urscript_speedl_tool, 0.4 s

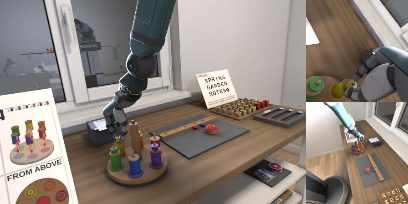R -126 233 506, 3 100 -2, -82 4 57, 7, tips 15 32 124, 15 62 126, 6 45 65. Base. Camera 323, -2 26 97, 100 9 0

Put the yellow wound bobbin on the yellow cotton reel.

speedl(in_tool([0.001, 0.001, 0.005, 0.00, 0.00, 0.00]), a=5)
rq_move(255)
set_thumb([0.001, -0.003, 0.000])
set_index([-0.001, 0.005, 0.001])
set_middle([0.000, 0.000, 0.000])
set_base([0.000, 0.000, 0.000])
